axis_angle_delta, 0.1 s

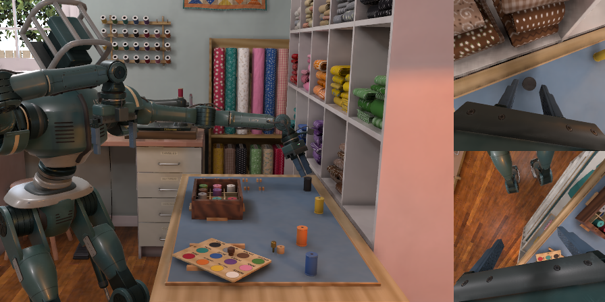R 350 -39 267, 0 0 -100, 0 100 0, 110. L 519 703 79, 50 7 -87, 14 -99 0, 44. Base. Camera 1464 -849 560, -64 74 -22, 75 66 1

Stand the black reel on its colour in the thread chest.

right position: 0.0 0.0 0.0
left position: 0.0 0.0 -1.3; rotation: 0.33 0.94 0.07 0.1
base: 0.0 0.0 0.0
